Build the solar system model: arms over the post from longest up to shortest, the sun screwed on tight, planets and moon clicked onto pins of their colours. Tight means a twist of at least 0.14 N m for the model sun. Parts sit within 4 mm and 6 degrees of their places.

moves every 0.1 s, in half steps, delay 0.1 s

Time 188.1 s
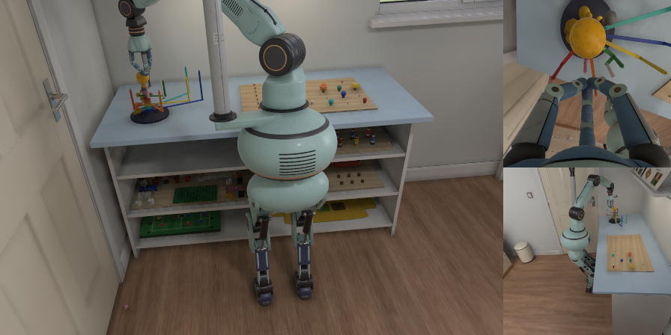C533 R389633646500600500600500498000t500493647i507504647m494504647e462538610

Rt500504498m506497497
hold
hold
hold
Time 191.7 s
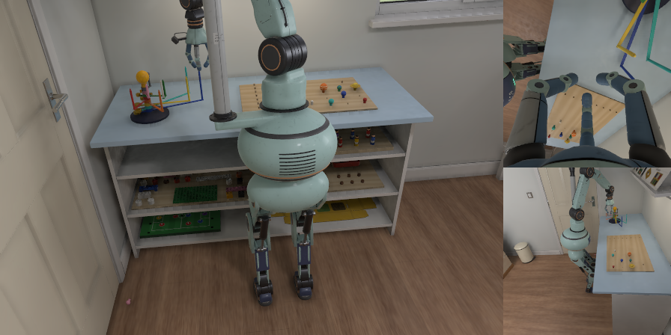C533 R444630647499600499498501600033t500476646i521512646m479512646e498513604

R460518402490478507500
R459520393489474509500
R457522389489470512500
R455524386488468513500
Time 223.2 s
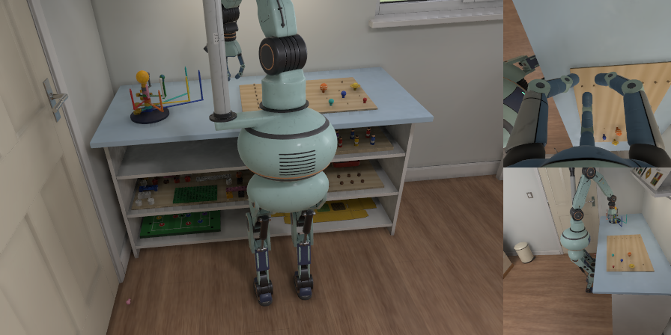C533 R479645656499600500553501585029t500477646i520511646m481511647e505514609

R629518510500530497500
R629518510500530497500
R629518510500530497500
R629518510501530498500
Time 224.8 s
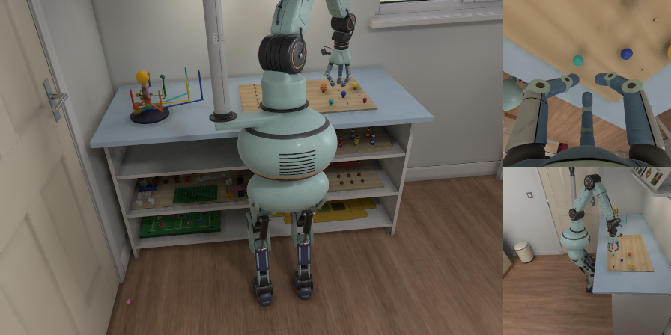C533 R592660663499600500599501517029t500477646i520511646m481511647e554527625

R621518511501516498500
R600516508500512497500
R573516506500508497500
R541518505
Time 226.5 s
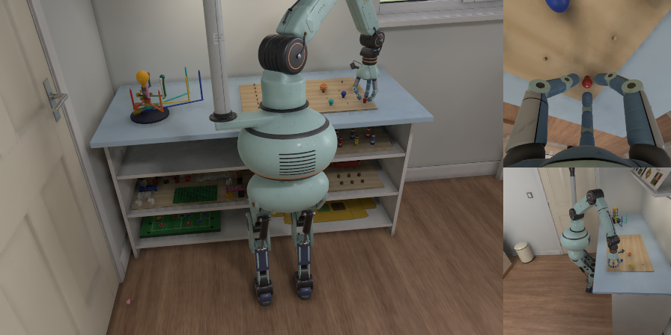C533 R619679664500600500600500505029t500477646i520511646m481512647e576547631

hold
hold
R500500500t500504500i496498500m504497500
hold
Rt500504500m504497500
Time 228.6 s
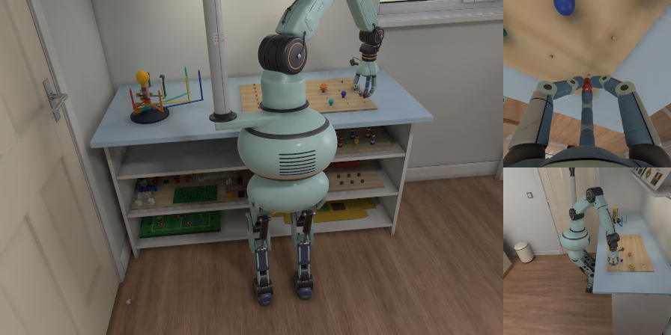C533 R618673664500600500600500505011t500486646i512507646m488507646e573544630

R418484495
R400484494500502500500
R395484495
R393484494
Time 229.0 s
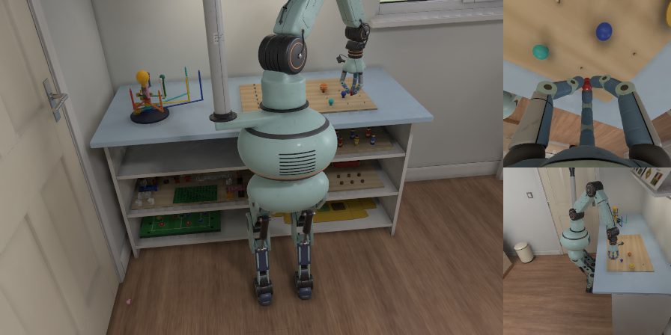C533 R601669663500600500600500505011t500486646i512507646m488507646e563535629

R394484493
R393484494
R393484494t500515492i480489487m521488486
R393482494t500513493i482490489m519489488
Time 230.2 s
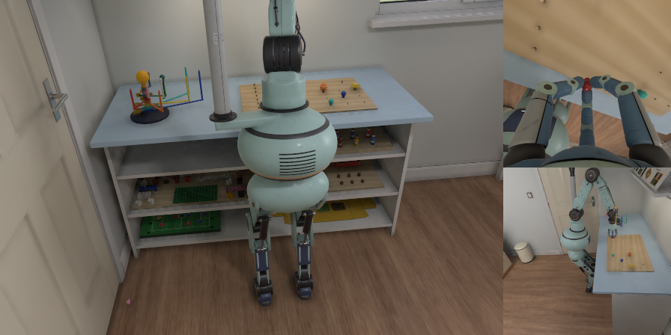C533 R531658659501600500600499504011t500487646i512507645m488506646e525518620

R392482489
R393482487
R393484487
R395484488
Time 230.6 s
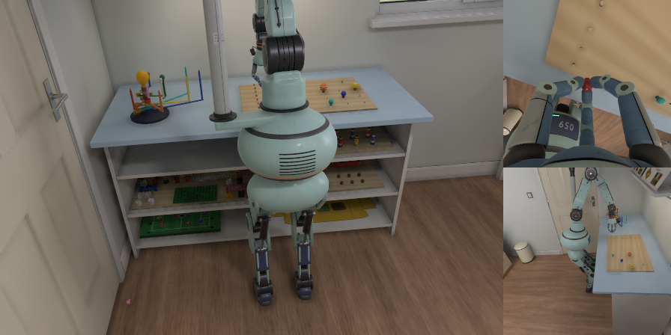C533 R507655656501600500600499503011t500487646i512507646m488506646e515515615

R393482487
R393482484499502502500
R394484483
R393484484
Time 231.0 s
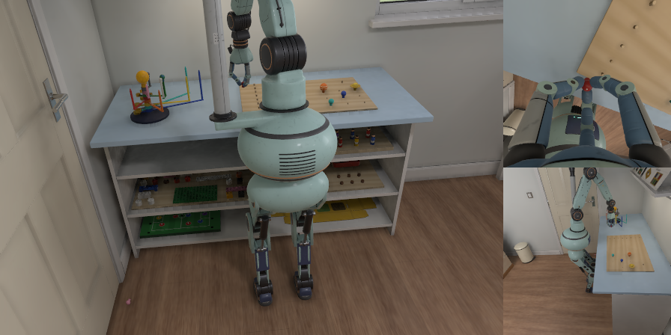C533 R484651653501600500600499502011t500487646i512507646m488506646e507514612

R396484484
R396484484
R394484483499502502500
R394484483
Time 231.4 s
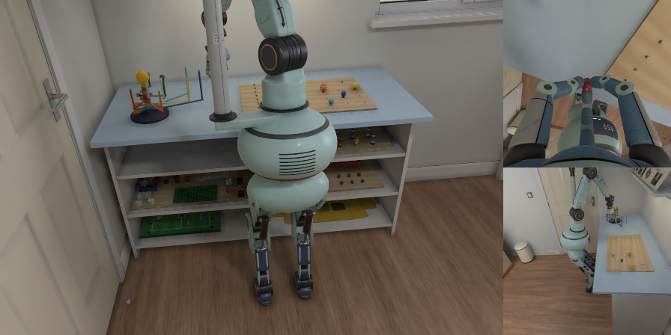C533 R461647649501600500600499502011t500487646i512507646m488506646e498516610

R394482483
R395482481
R395484481
R396484484t500516491i479488486m522487485
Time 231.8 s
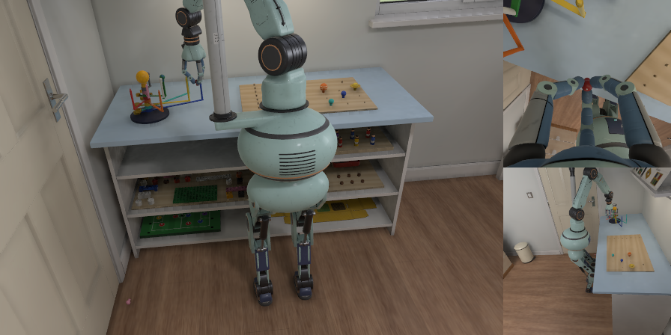C533 R438643645501600500600499501011t500487646i512507646m488506646e488519609

R394484483t500514492i482489488m520488487
R395484481i482490489m519489488
R395482481
R394482483499502502500t500513493i483491490m518490489
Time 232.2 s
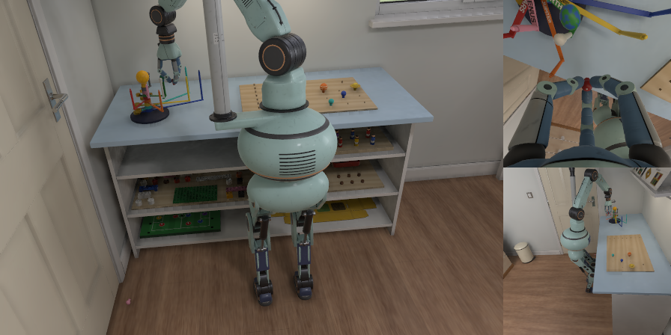C533 R412639640501600500600499501011t500486646i512507646m488507646e473527608

R394484483t500514492i482490488m519489487
R395484481t500516491i479489486m521487486
R400484482502500501500t500514492i482490488m519489488
R406486484t500513493i483491489m518490489
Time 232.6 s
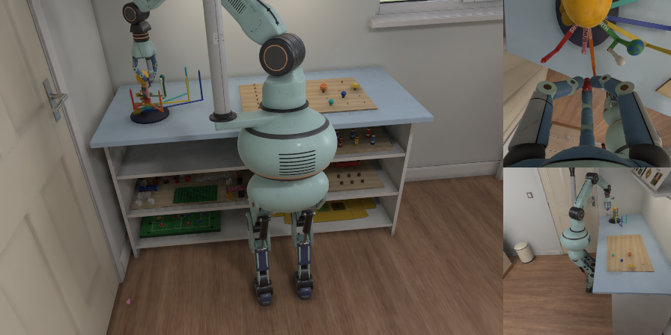C533 R392636637500600499600500500011t500486646i512507646m488507646e463534607

R427488489t500515492i481489487m520488487
R451492492t500517490i478488485m522487484
R476496495t500516491i480489486m521488486
Rt500513493i483491489m517489489
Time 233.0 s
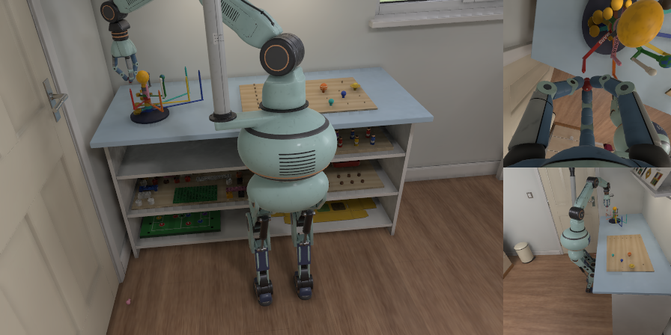C533 R375633634501600500600499500011t500486645i512507646m488507646e453545605

hold
hold
R499514502
R499528502
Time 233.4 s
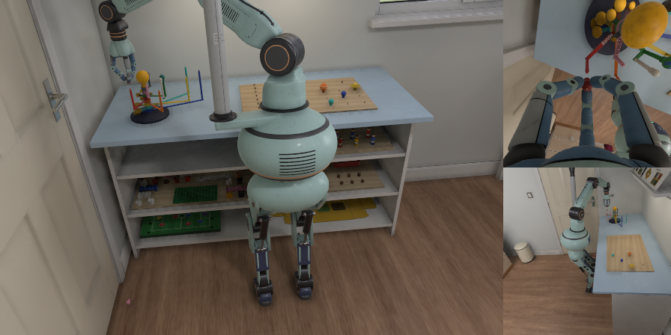C533 R375634634500600500600500500011t500486646i512507646m488506646e453545605

R500530500
R500524500
R500520500
R500520500503500500500
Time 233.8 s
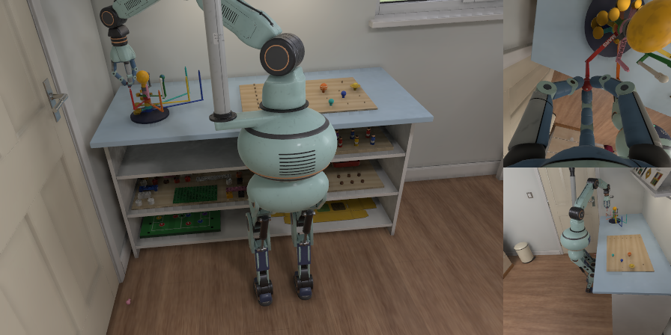C533 R375639634500600500600500500011t500486646i512507646m488506646e452547605

R498516496507500497500
R497514490510500497500
R497514490508500499500
R499512494506500499500
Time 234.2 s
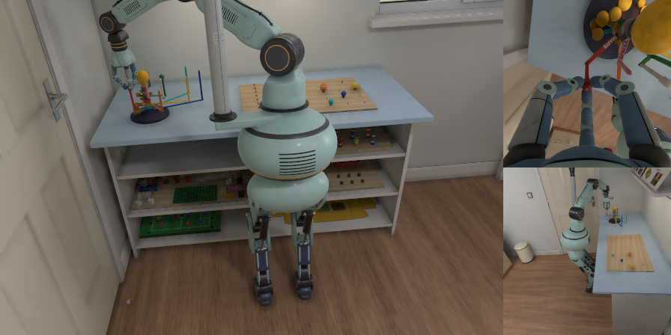C533 R374643633501600504600499500011t500486646i512507646m488506646e450548604

R500514497t500515492i481490488m520489487
R500516497503500500500t500517490i478488485m522487484
Rt500519489i476487483m524486483
R500512500
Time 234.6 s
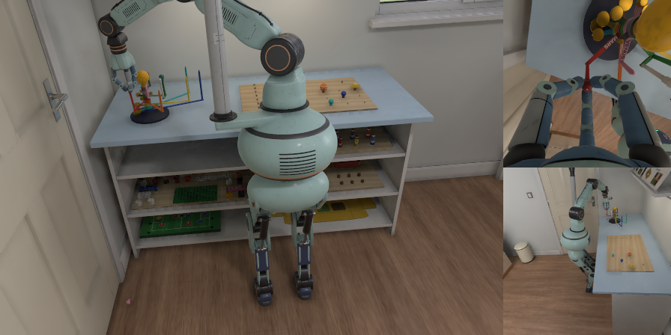C533 R374644632501600508600499500011t500486645i512507645m489506646e450548603

hold
R500512500
R500510500
R500502503498500499500
R501494506494500501500
R503490510489500502500
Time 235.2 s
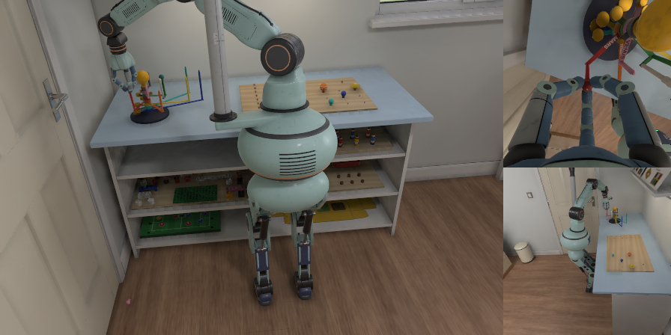C533 R374644632502600508600498500011t500487645i512507645m489506646e450548603

R503488512488500503500
R503486510492500501500t500513493i483490489m518490489
R500486503i483491490m517490490
R500490500
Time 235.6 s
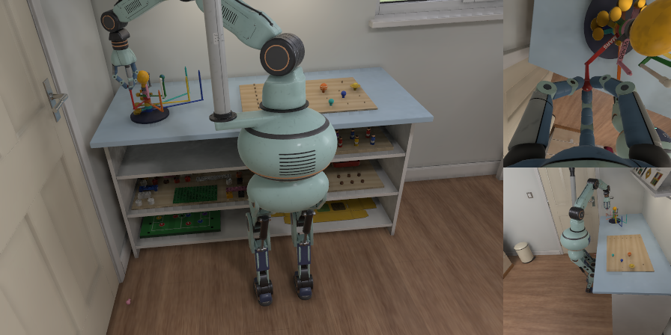C533 R375641634500600500600500500011t500486645i512507645m489506646e451548606

Rt500515492i480489487m519488487
R500496497t500517491i477487484m522487485
Rt500519490i475486482m524486483
Rt500519489
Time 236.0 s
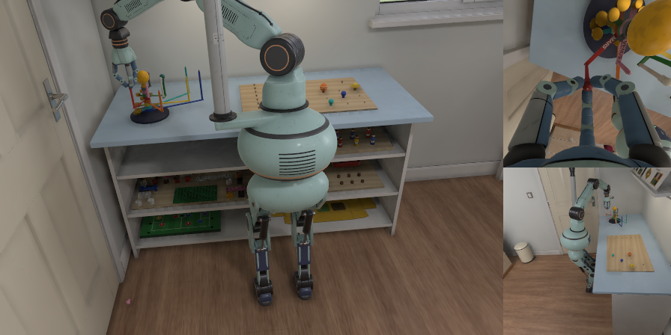C533 R375641634501600500600499500011t500487645i513507646m489507646e451548606

R498500499
R498504499t500514492i480489487m518489488
Rt500505498i493496497m507496497
Rt500499500i501501500m499500500
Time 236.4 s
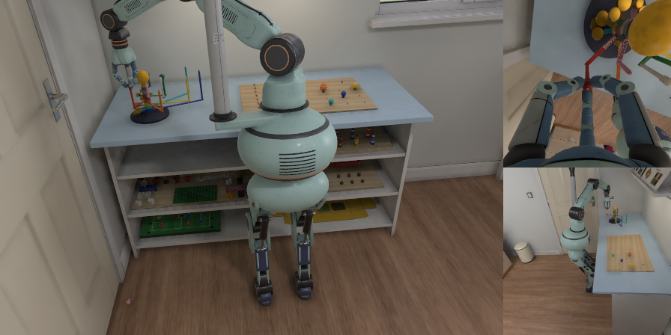C533 R375641634501600500600499500011t500487645i512507646m489507646e451548606

Rt500497500i503502500m498502500
Rt500495500i504502500m496502500
hold
Rt500498500i502501500m498501500
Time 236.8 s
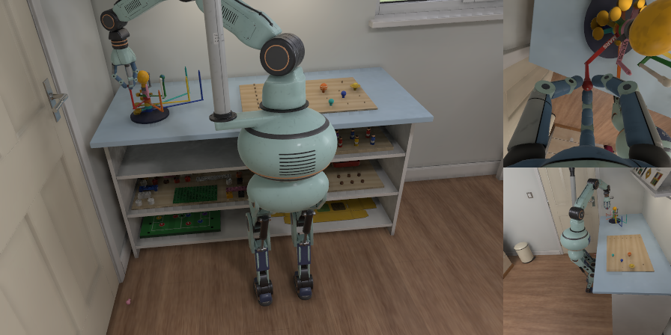C533 R374641634500600500600500500018t500483646i515509646m486508646e451548606

Rt500499500m498501500
R500498500t500499500i501501500m498501500
R500482500t500498500m498501500
R503466500t500494500i505503500m494503500
R509466501t500489501i510506500m490506500
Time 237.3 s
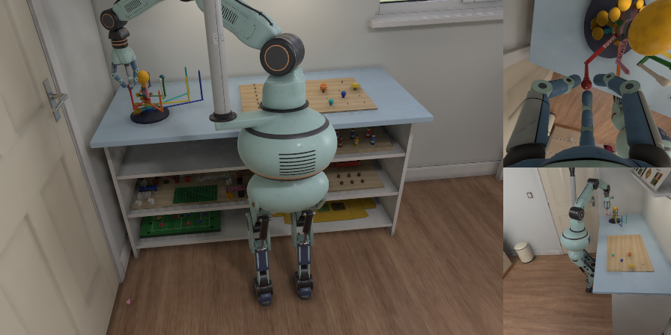C533 R374640634500600500600500500024t500480646i517510646m483510647e451547606

R521474505t500490501
R545486516
R572496523
R598500532
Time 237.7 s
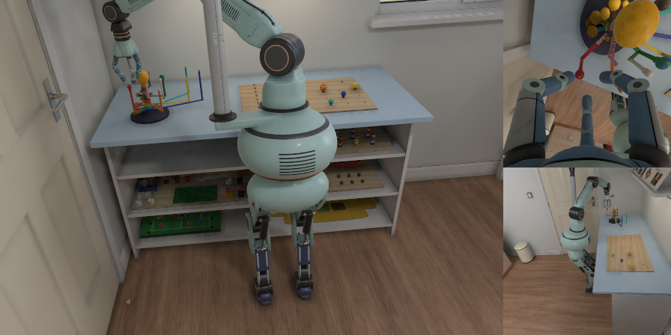C533 R380634636500600500600500500045t500469647i527515646m474515647e456541606

R615500536
R621500538500498500500
R625500539
R623500538
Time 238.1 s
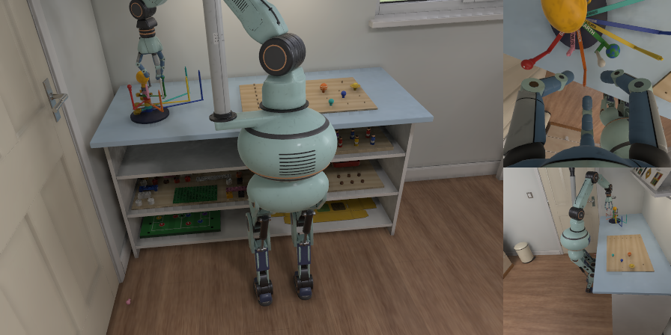C533 R403634643500600500600500501047t500469647i527516646m473516647e471528608

R622500539
R622502539500498497500
R625502539
R622502539500498500500
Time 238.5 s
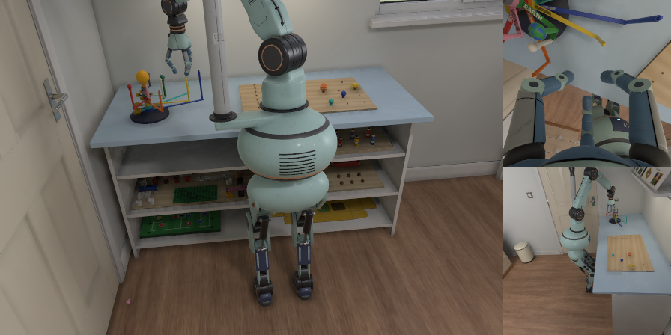C533 R430634652500600500600500502047t500469647i527516646m473516647e487520610

R624502540
R625504539501498498500
R621506538
R619510540500498497500
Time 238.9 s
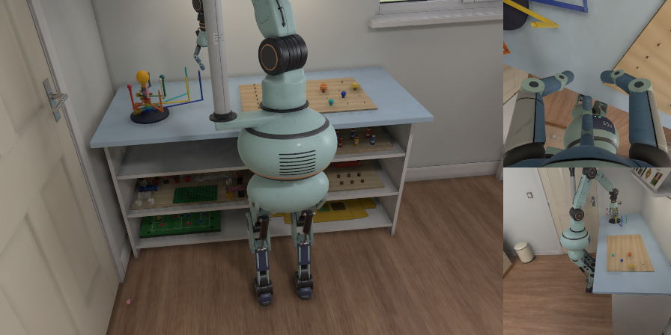C533 R461635661499600500600501503047t500469647i527516646m473516647e503514609

R621514541
R624518540501498498500
R622522539501498498500
R619524540
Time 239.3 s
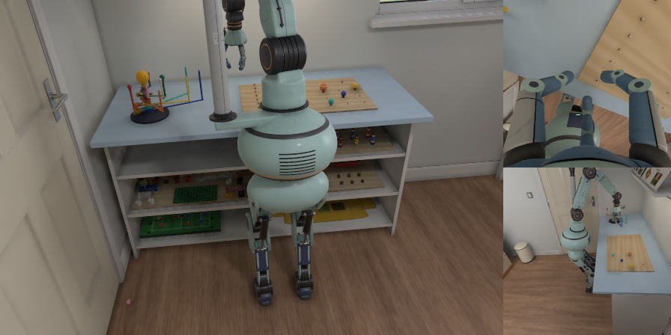C533 R484638669499600500600501505047t500469647i527516646m473516647e509514612

R618528541501498498500
R621530541
R624532540501498498500
R621532541
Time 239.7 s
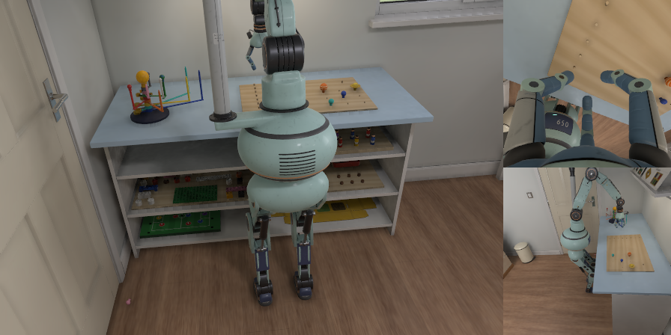C533 R511643677499600500600501506047t500469647i527516646m473516647e517516618

R619534540500498497500
R621534541
R618532541501498498500
R620532542
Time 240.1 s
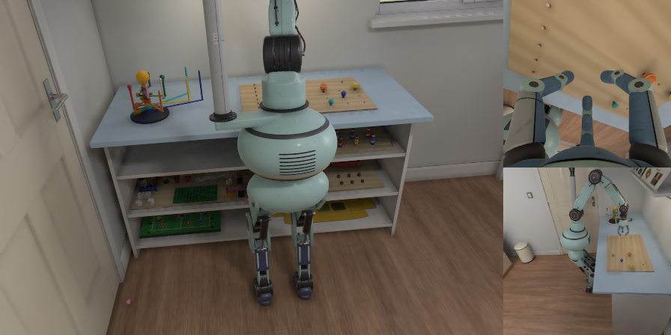C533 R537650685499600499600501507047t500469647i527516646m473516647e528523628

R621534541501498498500
R618534538
R609530537
R589526530
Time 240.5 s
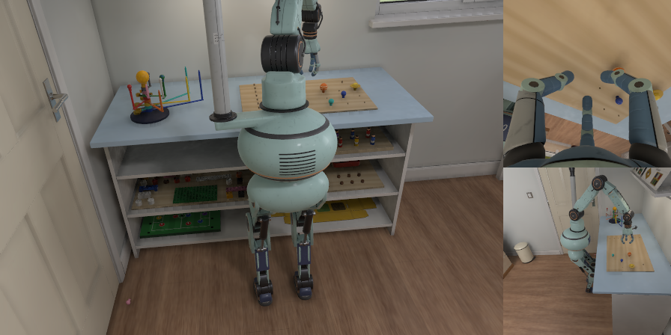C533 R563657694499600500600501508047t500469647i527516646m473516647e541533637

R565522523
R538522513501498498500
R517522507
R505516504501500498500
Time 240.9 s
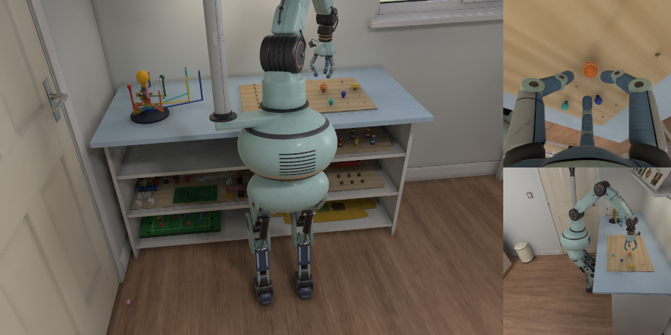C533 R578663698499600500600501509047t500469647i527516646m473516647e549541642

hold
hold
hold
R500514500
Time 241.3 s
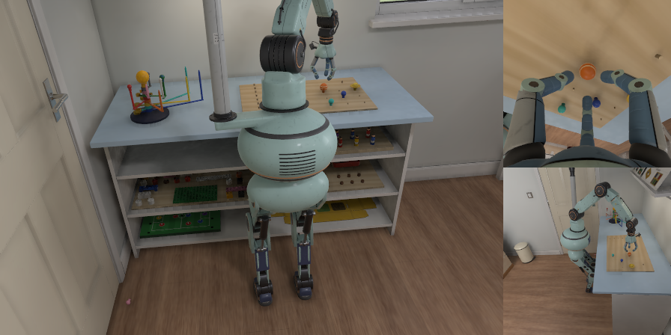C533 R579665699500600500600500509047t500469647i527516646m473516647e550542642

R502530501
R502546501
R502550501
R500542500
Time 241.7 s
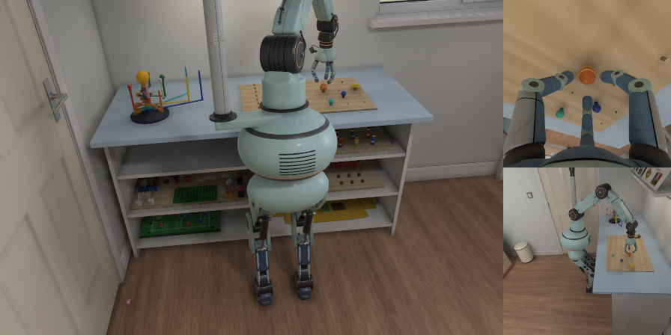C533 R579671699500600500600500509047t500469647i527516646m473516647e551546645

R500528500
R500514500
hold
hold
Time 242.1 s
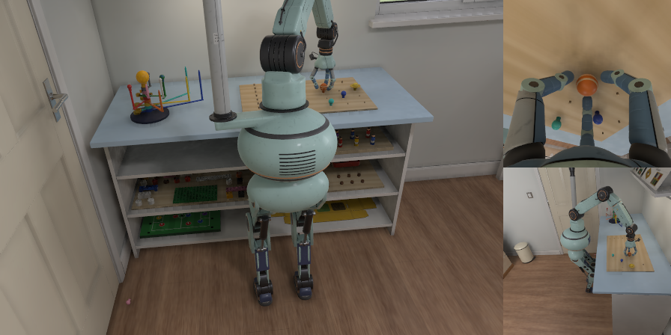C533 R579677699500600500600500509047t500469647i527516646m473516647e552550647

Rt500506500i496498500m504497500
hold
Rt500506500i496498500m504497500
Rt500506500i496498500m505497500
Rt500506500i496498500
